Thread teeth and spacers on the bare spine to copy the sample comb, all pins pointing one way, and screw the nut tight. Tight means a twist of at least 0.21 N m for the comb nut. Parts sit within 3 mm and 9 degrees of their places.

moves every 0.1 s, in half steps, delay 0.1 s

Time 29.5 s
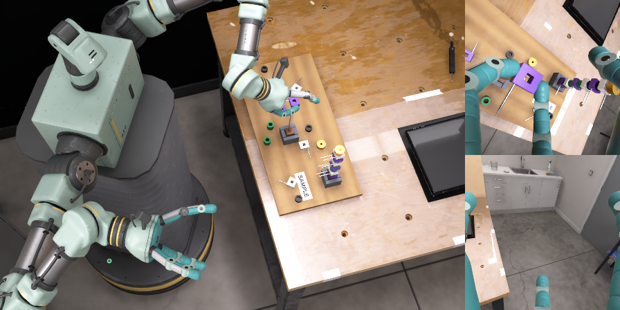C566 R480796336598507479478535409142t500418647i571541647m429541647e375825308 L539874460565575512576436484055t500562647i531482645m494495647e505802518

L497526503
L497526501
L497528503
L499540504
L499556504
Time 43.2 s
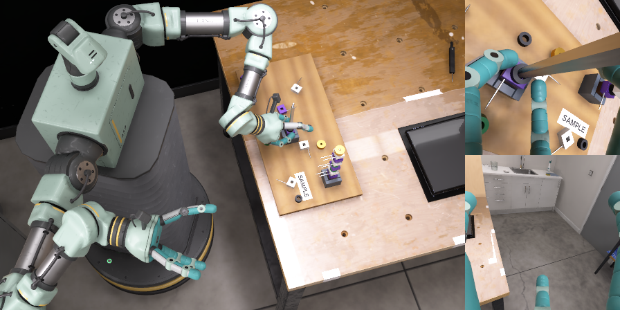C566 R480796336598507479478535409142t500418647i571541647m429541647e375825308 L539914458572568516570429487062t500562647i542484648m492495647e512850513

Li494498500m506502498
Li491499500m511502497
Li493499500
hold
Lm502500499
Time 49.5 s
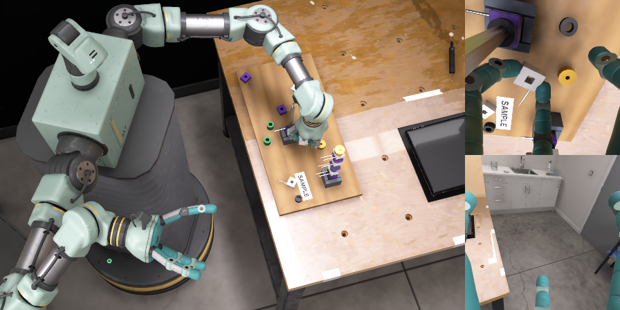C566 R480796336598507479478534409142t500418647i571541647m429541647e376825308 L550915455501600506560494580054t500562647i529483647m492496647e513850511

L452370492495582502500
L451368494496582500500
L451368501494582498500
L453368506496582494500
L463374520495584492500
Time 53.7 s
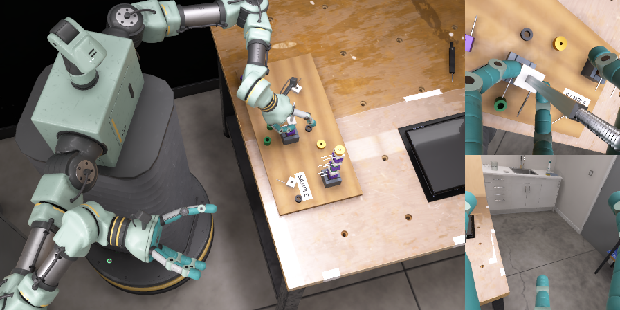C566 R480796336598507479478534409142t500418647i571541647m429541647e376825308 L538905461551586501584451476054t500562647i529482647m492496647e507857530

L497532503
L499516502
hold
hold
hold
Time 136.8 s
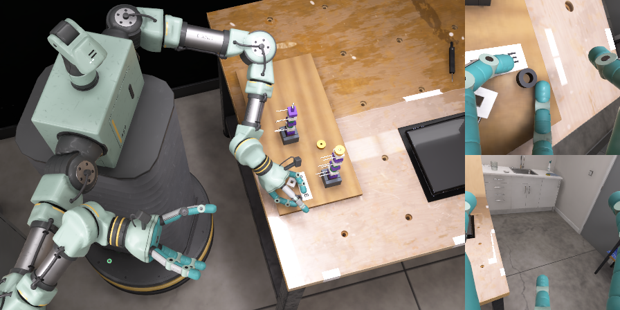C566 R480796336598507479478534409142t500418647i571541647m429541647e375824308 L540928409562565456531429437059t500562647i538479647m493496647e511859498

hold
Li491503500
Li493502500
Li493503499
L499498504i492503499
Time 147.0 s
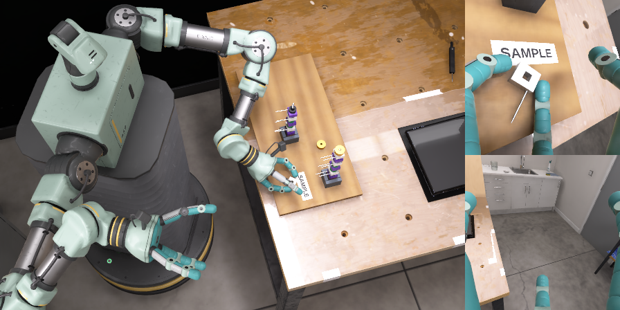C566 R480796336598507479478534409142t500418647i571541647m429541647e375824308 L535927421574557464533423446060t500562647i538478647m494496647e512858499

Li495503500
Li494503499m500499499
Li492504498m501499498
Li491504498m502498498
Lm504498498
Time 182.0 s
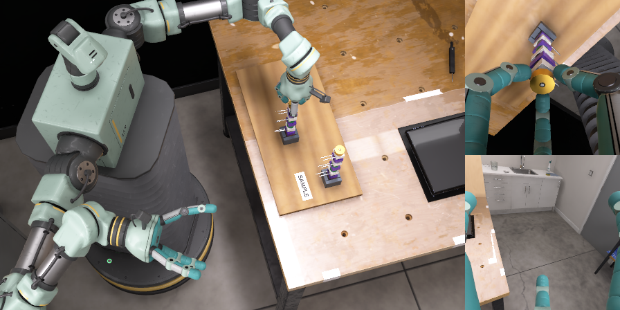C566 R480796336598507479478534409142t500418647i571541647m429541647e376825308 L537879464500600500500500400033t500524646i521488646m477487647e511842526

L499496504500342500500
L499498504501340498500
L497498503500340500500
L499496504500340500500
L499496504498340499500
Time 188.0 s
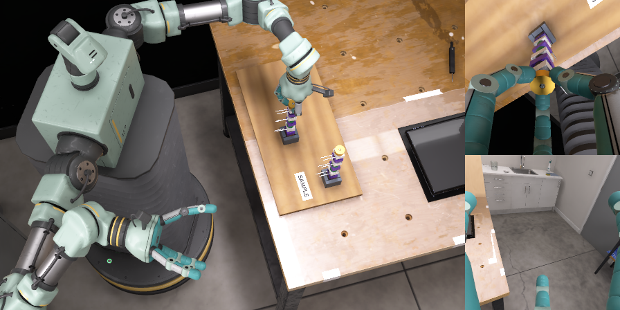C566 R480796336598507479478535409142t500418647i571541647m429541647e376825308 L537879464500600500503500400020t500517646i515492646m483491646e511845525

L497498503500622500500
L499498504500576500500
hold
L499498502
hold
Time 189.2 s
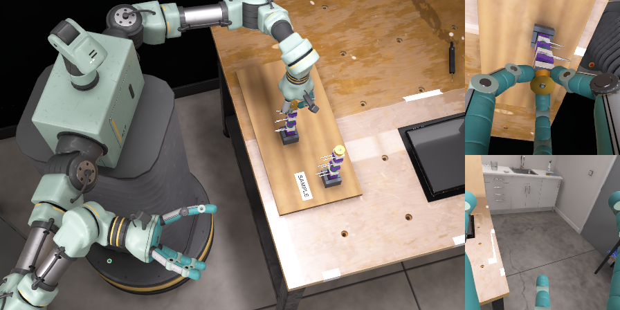C566 R480796336598507479478535409142t500418647i571541647m429541647e376825308 L537879464500600500449500414024t500519646i517491647m481489647e511848523

L499498504500364500500t500506500i505496500m496498500
L499496504500352500500
L499496502500346500500e500454513
L499496504500346500500i502499500
L499498502500344500500
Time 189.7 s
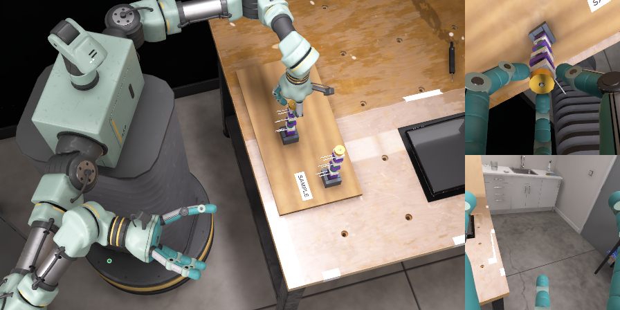C566 R480796336598507479478534409142t500418647i571541647m429541647e376825308 L537879464500600500530500405035t500525646i522487646m477487647e510839526

L499498504498346499500t500501501
L499498502498344499500
L499496504500346500500
L497496503500344500500e496458500
L499496504500344500500
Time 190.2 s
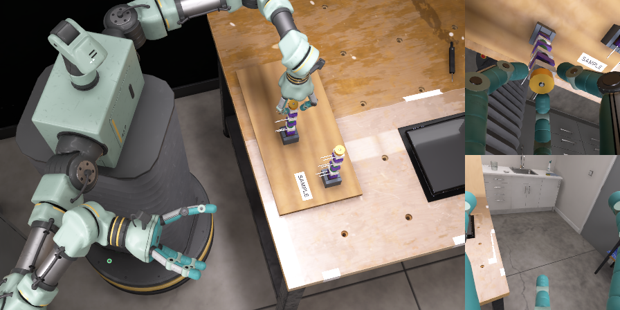C566 R480796336598507479478534409142t500418647i571541647m429541647e376825308 L537879464500600500597500478037t500527647i523487646m477487647e509830528

L499498504500344500500
L499498504500346500500
L499496502500346500500
L497496501500346500500
L497496501500344500500
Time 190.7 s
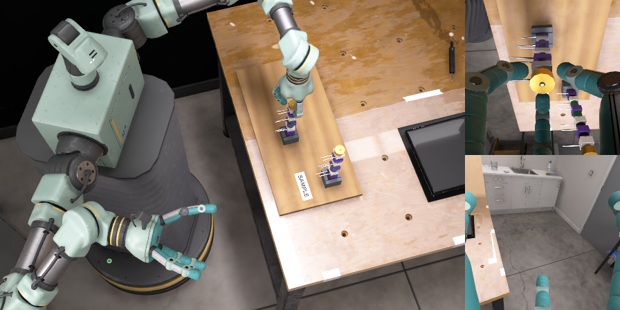C566 R480796336598507479478535409142t500418647i571541647m429541647e376825308 L537879464500600500568500573037t500527647i523487646m477487647e508821528

L497496503500344500500
L499498504500344500500
L499498504500346500500
L499498504498346499500
L499496504498344499500
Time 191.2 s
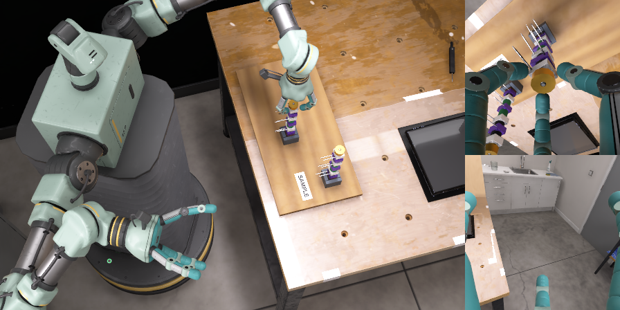C566 R480796336598507479478534409142t500418647i571541647m429541647e376825308 L537879464500600500471500596037t500527647i523487646m477487647e506811527

L499496504500344500500
L499496502500344500500e491462479
L499496502500344500500e495478485
L497498503500346500500e498490493
L499498504500346500500e500496494
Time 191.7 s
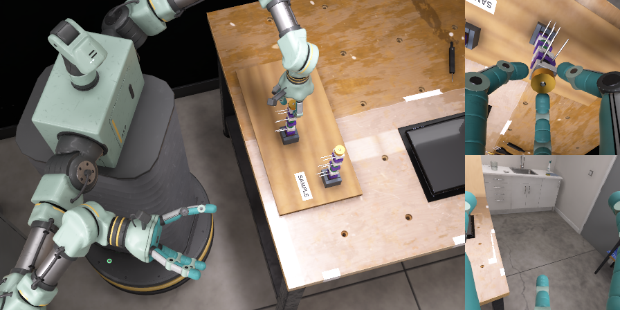C566 R480796336598507479478535409142t500418647i571541647m429541647e376825308 L537879464500600500403500523037t500527647i523487646m477487647e504802524

L499498504500352500500e500496496
L499498504500390500500
hold
hold
hold
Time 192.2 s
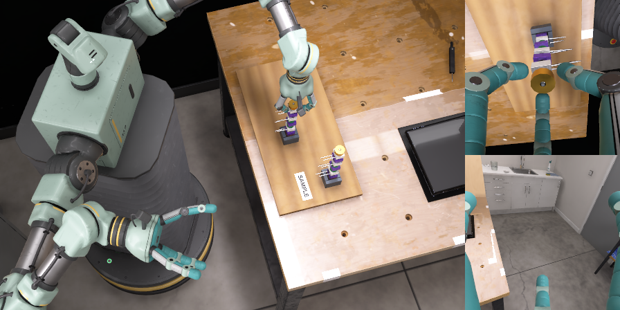C566 R480796336598507479478534409142t500418647i571541647m429541647e376825308 L537879464500600500419500441037t500527647i523487646m477487647e503801523

hold
hold
Lt500495500i497502500m504502500
L497498501498504499500t500494500i491505500
L497498501498508499500t500494500m504502500
L497498501500516500500t500494500i496502500m505503500
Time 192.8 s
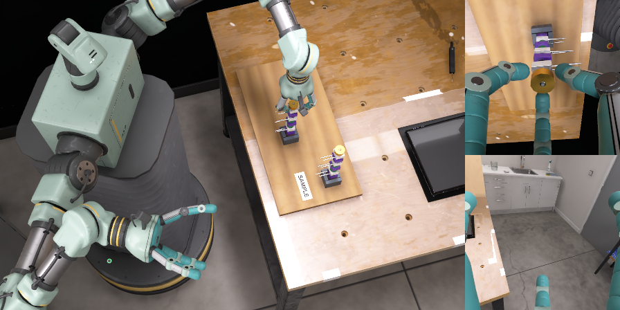C566 R480796336598507479478535409142t500418647i571541647m429541647e376825308 L537879464500600500421500439031t500523647i521488646m479488647e503800523

L499498504500532500500t500495500i497501500
L499500504500554500500t500495498i494503498m505503498
L499500504500588500500t500488494i483510491m515508492
L499500504500618500500t500488493i482512489m517508490
L499500504500640500500t500490495i486511492m514506493
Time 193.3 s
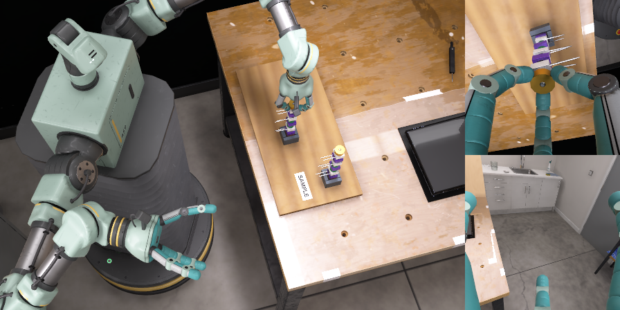C566 R480796336598507479478535409142t500418647i571541647m429541647e376825308 L537879464500600500408500461022t500519647i515490647m482491647e504803524

L499498504500650500500i487510492
L497498503498654499500t500487494i484512490m516506492
L497498501500654500500t500485493i481513488m519508490
L499498504500654500500t500483491i479515486m522509488
L499498502500654500500
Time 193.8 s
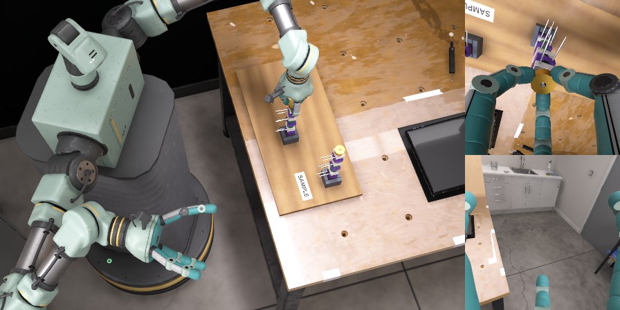C566 R480796336598507479478534409142t500418647i571541647m429541647e376825308 L537879464500600500416500554021t500519646i515491646m483491646e507813528

L499498502500654500500
L499498502498656499500m521510488
L499498504498656499500
L499498504500656500500
L499498504500654500500
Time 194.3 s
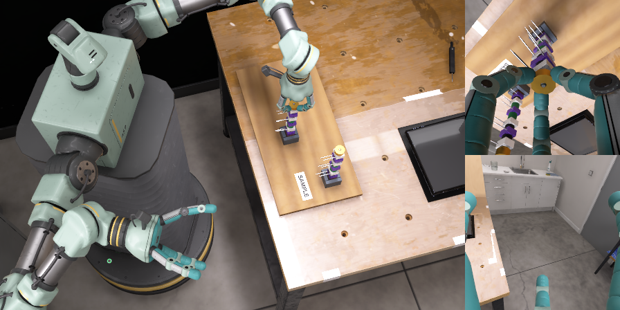C566 R480796336598507479478535409142t500418647i571541647m429541647e376825308 L537879464500600500504500600020t500519646i514491646m485489646e509823528

L499498502500654500500e508556490
Re500498500 L499498502500656500500i481517486m519512488
L497498501498652499500
L497498503500636500500
L497498501498610499500t500482491i484518487m522509488
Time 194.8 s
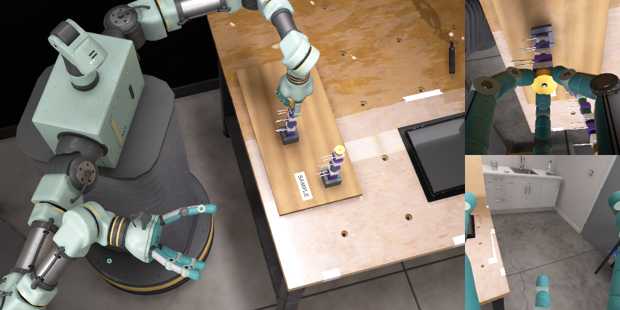C566 R480796336598507479478535409142t500418647i571541647m429541647e375825308 L537879464499600500588500547020t500519646i512490646m483492646e510833528

L497498501500572500500i485520487
L497498501500540500500m524507487
Li486522486m524506487
hold
hold
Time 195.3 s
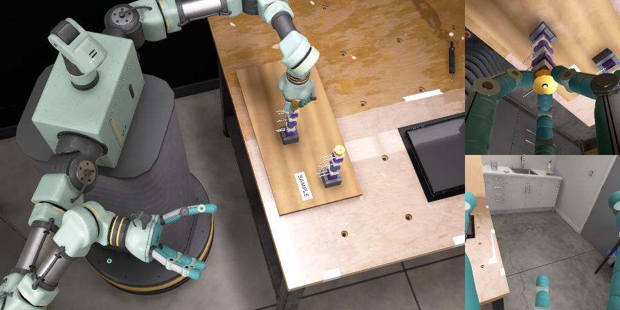C566 R480796336598507479478534409142t500418647i571541647m429541647e376825308 L537880464500600500600500500020t500519646i511489645m482493646e510837527

Li487523486m524505487
L499498502500508500500
L499498502500536500500t500481491i487524486m524505488e503520493
L499498502498570499500
L497498501498590499500t500480490i486525485m523507488
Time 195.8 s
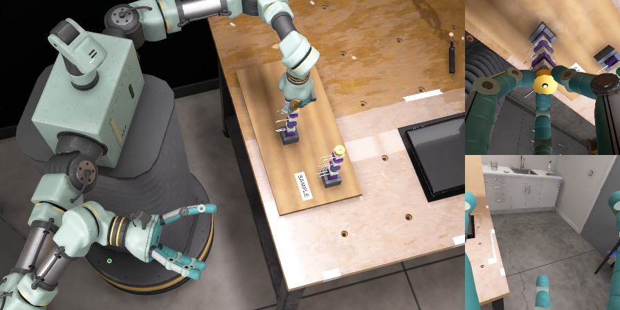C566 R480796336598507479478534409142t500418647i571541647m429541647e376825308 L537880464500600500600500491020t500520646i511490645m484491646e510837527

L497498501500596500500e501524492
L497498501500588500500i487525485m522507488
L497498501500576500500e501498496
L497498501500552500500i488526486m522506489
Lt500483491i483509490m526509486
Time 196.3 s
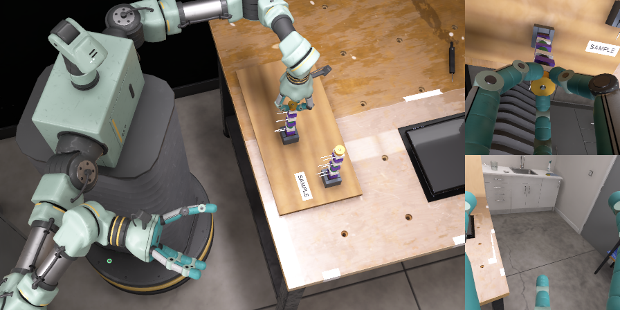C566 R480796336598507479478534409142t500418647i571541647m429541647e376825308 L537880464500600500579500438016t500513644i513509640m484488646e511841526

L500496506501512498500t500492496i484492496m518513489
Lt500494498i486491498m512511492
L501498513t500496499i489490499m508508495
Lt500499500i491489501m505503498
Lt500500501i493488502m503499500
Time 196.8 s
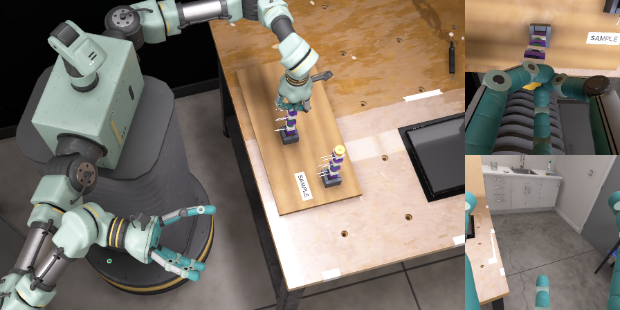C566 R479796335598507479478535409142t500418647i571541647m429541647e375824308 L537879462500600500573500431005t500508642i510510639m492495642e511840525

Lt500501501i496489503m501498501
Li499497501m501500500
Lt500500499i500500499m500500499
Lt500501499i501499500m499500499
L500504511t500502499i502497500m498498499
Lt500503499i503495501m498497499
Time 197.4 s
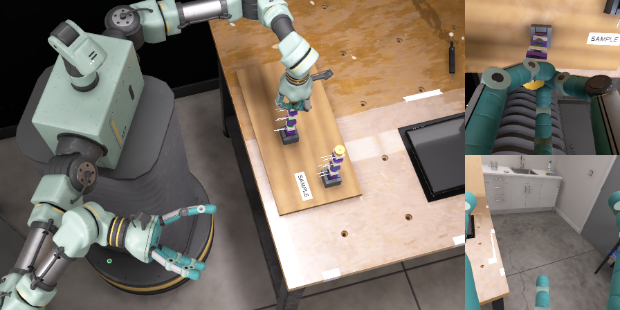C566 R480796336598507479478534409142t500418647i571541647m429541647e375824308 L537879463500600500573500431011t500511643i512513638m489495643e511840526

Lt500511501i511484505m490492501
Lt500517503i517479507m485489503
Lt500517503i517471508m483488503
Lt500509502i513477505m491495502
Li501489502m498500501
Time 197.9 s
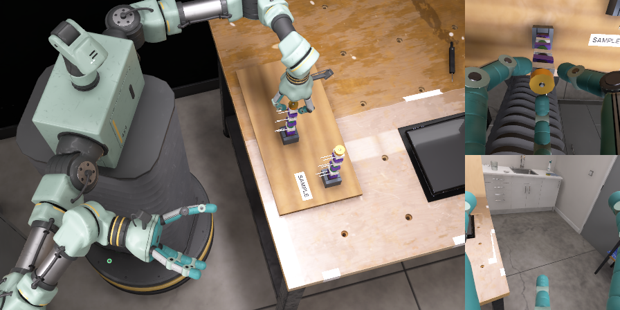C566 R480796336598507479478534409142t500418647i571541647m429541647e375825308 L537880464500600500573500432044t500529646i528490646m473484646e510841526

Li496499500m502502500
Li495502500
Lm502501500
hold
hold
L497498503500498500500
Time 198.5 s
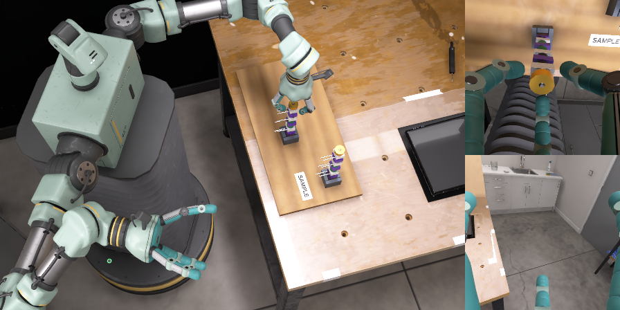C566 R480796336598507479478535409142t500418647i571541647m429541647e375825308 L537880464500600500573500432044t500530646i526485646m474485646e510841526

L499498504500496500500
hold
hold
hold
Lt500496500i497502500m503502500
Lt500488500i490506500m510505500
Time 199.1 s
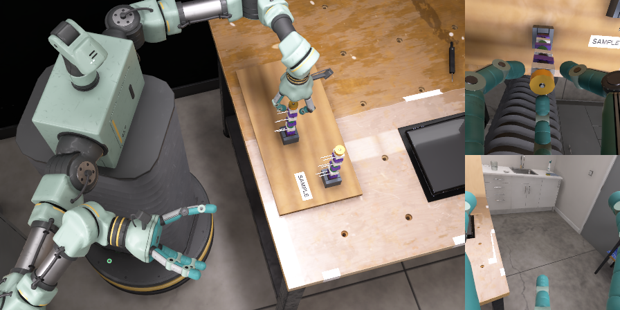C566 R480796336598507479478535409142t500418647i571541647m429541647e375825308 L537880464500600500574500433044t500530646i526485646m474485646e510840526

Lm510505500
Lm507504500
Lt500494497i492505496m508505496
Lt500487493i483510490m517510490
Lt500481489i476514484m524514484
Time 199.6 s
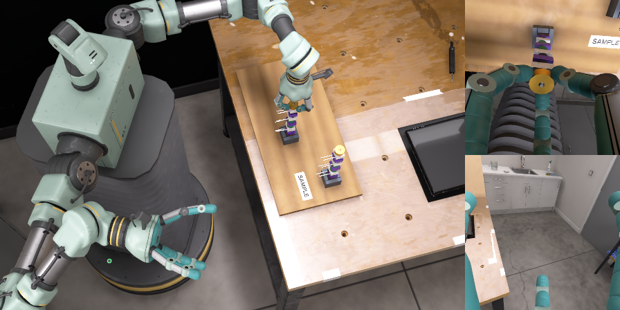C566 R480796336598507479478535409142t500418647i571541647m429541647e375825308 L537880464500600500574500433023t500519646i517490646m483490646e510840526

Lt500481490
Lt500484492i479512487m520511488
Lt500485493i480511488m519510489
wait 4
L497494503
hold
hold
hold
Lt500495501i498501501m502501501
Lt500491501
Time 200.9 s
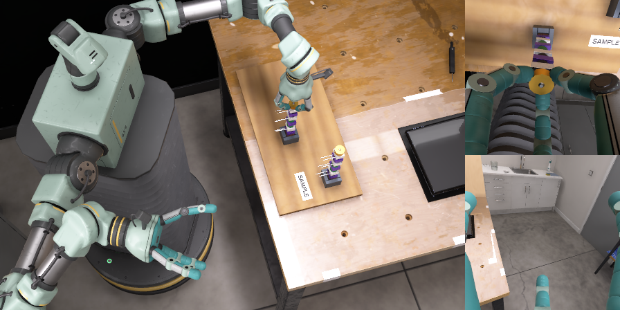C566 R480796336598507479478535409142t500418647i571541647m429541647e375825308 L537880464500600500574500433020t500518645i517490645m484491645e510840526

hold
Lt500490500m504502500
Lt500488498i496505498m503502500
Lt500488496i497505498
hold
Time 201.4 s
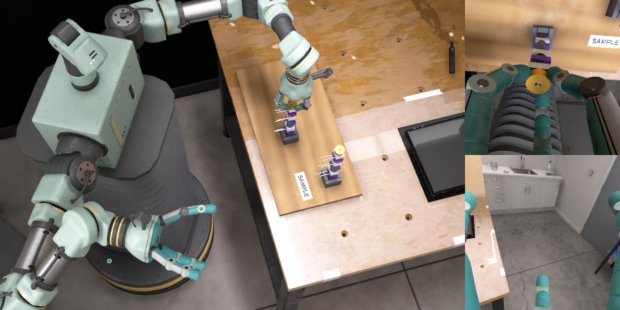C566 R480796336598507479478535409142t500418647i571541647m429541647e375825308 L537879464500600500574500433022t500514649i519487648m483490648e510840526

hold
hold
L496500505500520500500
L496500505500542500500
L496500505500560500500e502506494
Re501500498 L496500505500568500500
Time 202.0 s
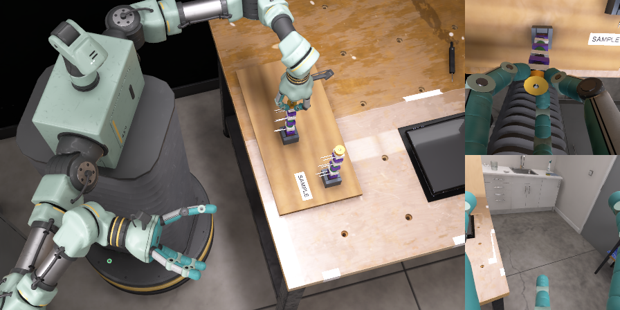C566 R480796336598507479478535409142t500418647i571541647m429541647e375825308 L537879464500600500569500428021t500511648i521489648m481490649e511841526

L496498505500570500500t500507498i497501499e501496498
L498498506500570500500i499500500m504500500
L498498506500570500500t500507498i500500501e501496498
L500500506500572500500m504498501
L500498504500572500500t500499500i499501500
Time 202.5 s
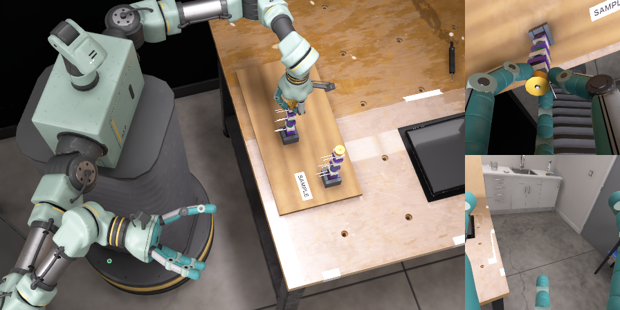C566 R479796336598507479478534409142t500418647i571541647m429541647e375825308 L537879464500600500531500405024t500516646i520491648m480493649e510841526

L499498504500568500500t500494501i497501500m502501501
L497498501500550500500
hold
Lt500497499
Lt500497497i498501500m503501500
